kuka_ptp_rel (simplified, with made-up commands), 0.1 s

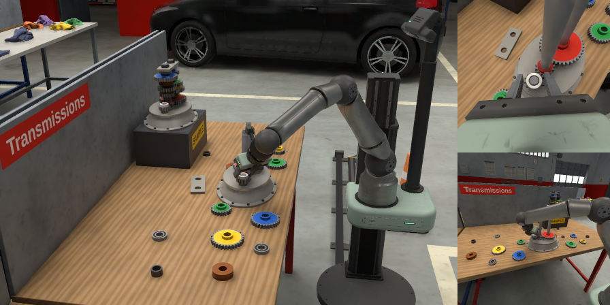R joints 53 29 12 83 -48 82 113, 327 -487 103, -53 -42 -74, -62 78 0, 44. Torso joints 318. Camera 1920 -252 863, -91 -16 -39, -17 99 -2

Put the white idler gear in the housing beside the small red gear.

GRIP(48.6)
